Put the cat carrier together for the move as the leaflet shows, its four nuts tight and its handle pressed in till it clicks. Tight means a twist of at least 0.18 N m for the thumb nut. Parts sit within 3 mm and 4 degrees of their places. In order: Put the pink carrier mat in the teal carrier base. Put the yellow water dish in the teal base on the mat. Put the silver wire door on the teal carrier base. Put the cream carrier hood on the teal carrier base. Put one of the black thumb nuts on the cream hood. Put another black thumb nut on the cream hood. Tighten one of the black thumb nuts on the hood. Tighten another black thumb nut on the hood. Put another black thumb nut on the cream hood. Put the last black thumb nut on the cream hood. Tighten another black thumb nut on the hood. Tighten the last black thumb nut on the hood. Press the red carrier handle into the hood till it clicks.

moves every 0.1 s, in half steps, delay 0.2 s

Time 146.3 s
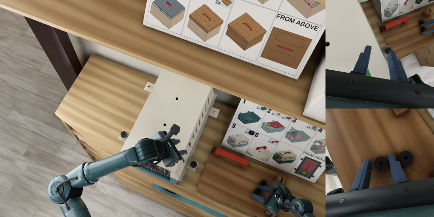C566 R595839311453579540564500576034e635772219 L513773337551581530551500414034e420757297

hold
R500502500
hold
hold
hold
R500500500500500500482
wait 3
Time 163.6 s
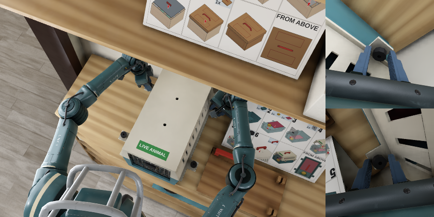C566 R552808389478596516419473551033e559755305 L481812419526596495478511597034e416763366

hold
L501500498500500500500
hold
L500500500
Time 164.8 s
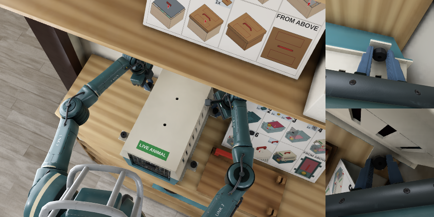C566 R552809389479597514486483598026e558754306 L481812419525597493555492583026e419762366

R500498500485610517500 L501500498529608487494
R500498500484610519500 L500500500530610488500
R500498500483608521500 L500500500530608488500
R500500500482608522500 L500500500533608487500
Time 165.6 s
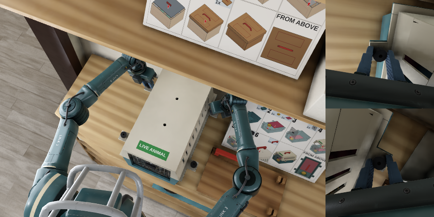C566 R552808389481596522598518507025e563751301 L481812419527596494572476435026e417763366

R500500500479606528500 L500500500531608495500
R501500498476606526500 L500500500530608497500
R501502498471606522500 L500500500529606496500
R501502498470608521500 L500498500527608495500
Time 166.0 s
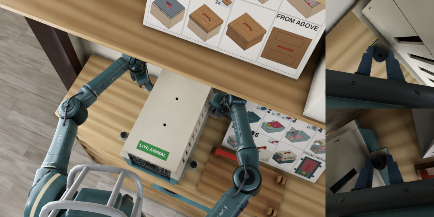C566 R552808389481596522567529431026e562749302 L481813419526596494499495400025e417762366

R501502498471608519500 L500498500526608493500
R501500498475608519500 L500498500527610491500
R501500498478608518500 L500498500528610489500
R500500500479608519500e498488499 L500498500529608487500
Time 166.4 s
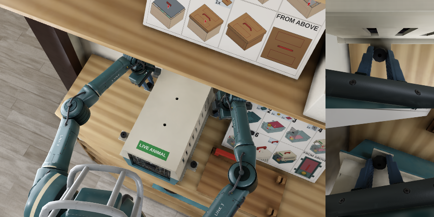C566 R552808389481597516490515402025e559748305 L481813419524597492427513433025e420762366

R500500500481608520500 L500498500529608487500
R500500500481608520500 L500500500533608487500
R501498498480600522500 L500500500532600489500
R500498500486564515500 L499500502521564493500
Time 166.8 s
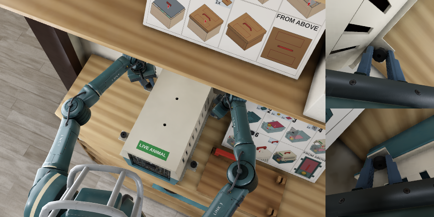C566 R552809389481596519421496439024e559746304 L481812419525596492404526511026e419762366

hold
R500500500499504502500
L502500501500500500500
hold
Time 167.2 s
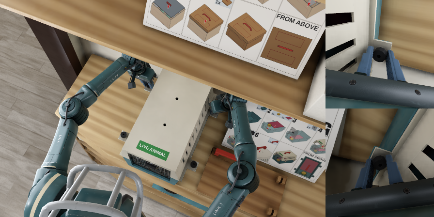C566 R552808389480596519405485473025e559745304 L481812419526596493417526549026e417762366

hold
R500500500509454491510 L500500500487454505510
R500500500518410482509 L500500500471410508508
R500502500519392480500 L500500500466392510500
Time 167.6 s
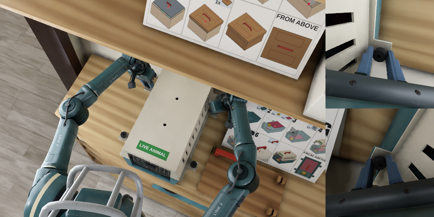C566 R552808389480596519406486470026e559746304 L481812419526596493415526546026e418762366

R500500500519392480500 L500500500470392512500
R500500500519392480500 L500500500472394511500
R501500498521392481500 L500500500473392509500
R500500500522392482500 L500500500473390509500
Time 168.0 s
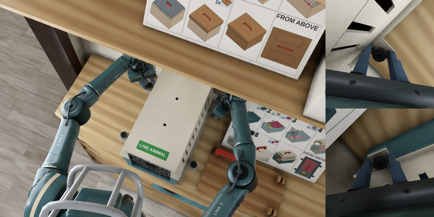C566 R552808389481597517456507411034e559748305 L481812419525597492409520465034e419762366

R500500500525392481500 L500500500474390507500
R499500502529392481500e516498486 L500500500475390505500
R499500502532394480500 L500502500473392505500
R500500500528394476500 L500500500471392504500
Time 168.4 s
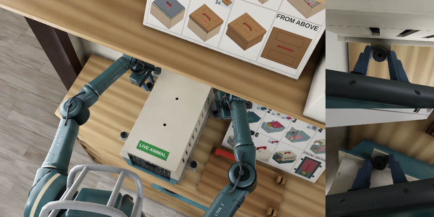C566 R552809389481596518536524410034e561749303 L481812419525597494465504406034e417762366

R500500500522394473500 L500500500469392505500
R500498500521394477500 L500500500467392504500
R500500500521394481500 L500500500468392506500
R500500500519394480500 L500500500467394508500
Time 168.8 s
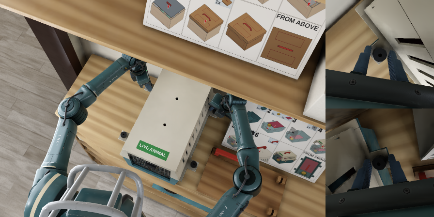C566 R552808389482596522592524470034e563750302 L481812419527596495545483412034e416762366

R500500500518392478500 L503500499466394510500
R500500500518394478500 L500500500466394510500
R502500501517392479500 L500500500468392511500
R500500500516392481500 L500500500470392512500
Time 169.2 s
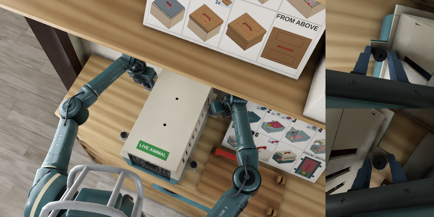C566 R552809389480596520587508549034e562752303 L481812419526596492593473477034e419762366

R498500499518390482500 L500500500471390513500
R500500500519390485500 L500500500472390511500
R500500500518392487500 L500500500474392507500
R499500502521392486500 L497500501474390507500
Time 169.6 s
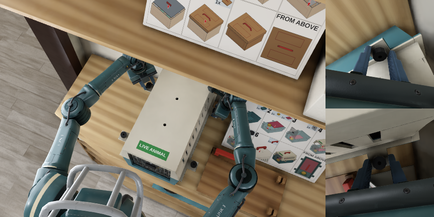C566 R552808389480597516523489597034e559754305 L481812419524597492580484558034e419761366

R500500500524392487500 L500500500473390505500
R500500500527392487500 L500500500473390505500
R502500501528400485500 L500500500473398505500e496510500
R500500500517436488500 L500500500481436502500
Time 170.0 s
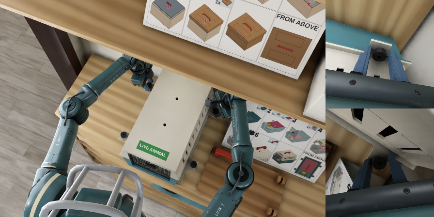C566 R552808389477596514445475580034e558755305 L481812419526596495511502599034e416762366

hold
hold
R500500500500500500500 L500500500500500500500
hold
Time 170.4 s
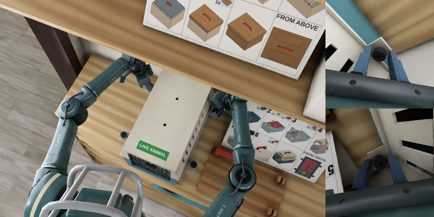C566 R552809389478596515418473551034e559756305 L481812419527596495473513595034e416763366

R500500500499508502486 L501500498502508501486
R500500500489546508500e494492504 L501500498512546499500e504500497
R500500500477584515500 L500500500524586496500
R502500501473602513500 L500500500527604495500
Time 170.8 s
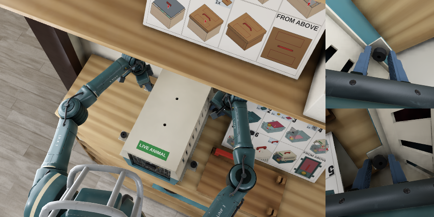C566 R552809389478596515427473563027e559755305 L481812419526596495487509599027e417763366

R502500501474608512500 L500500500527608495500
R500500500479608512500 L500498500528608494500
R500498500480610513500 L500498500529610492500
R500498500483610516500 L500500500528610489500
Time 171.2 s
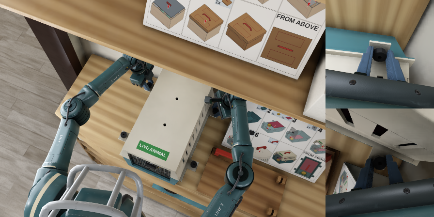C566 R552809389479597514497485599025e558754305 L481813419524597493562490578026e419762366

R500498500485610517500 L500500500527610487500
R500498500484608519500 L500500500529608487500
R500498500483608521500e510488494 L500500500532608489500
R500500500482610522500 L500500500535610488500
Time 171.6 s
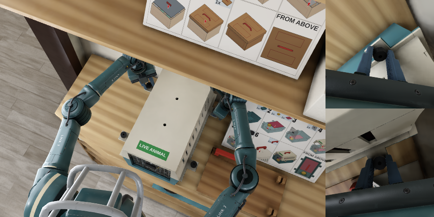C566 R552809389480596519571501570024e561753303 L481812419525596492597475505026e420762366

R500498500481606524500 L500500500535606488500
R500500500480606522500 L500500500534606490500
R500500500479608521500 L500500500532608494500
R500500500479606523500 L500500500531608495500
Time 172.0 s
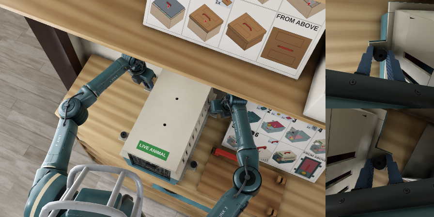C566 R552808389481596522598520495026e563750302 L481813419527596494565477428026e416763366

R500500500480606526500 L500500500531608495500
R500502500476608526500 L502500501530608495500
R501502498471606523500 L502498501529608496500
R500502500470606521500 L502500501528610494500
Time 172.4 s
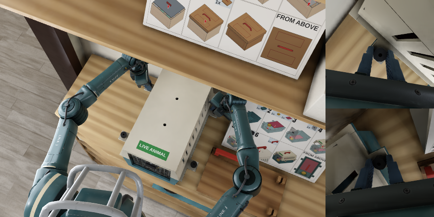C566 R552808389481596521559528424026e562749302 L481813419526596494491497401024e417763366

R500502500471608519500e478488513 L500500500526610493500
R500500500476608517500 L500500500527608491500
R500500500480606517500 L502500501528608489500
R500500500481608520500 L500500500529608487500
